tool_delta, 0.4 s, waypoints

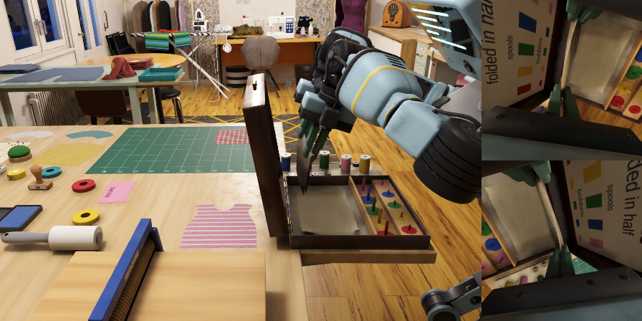R 144 335 929, -35 94 4, -94 -35 5, 2. L 141 337 812, -33 94 3, 94 33 -6, 7. Base. Camera 523, -1 40 92, 100 3 0

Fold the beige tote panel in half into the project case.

R500500500500500500499 L500500500500500500499
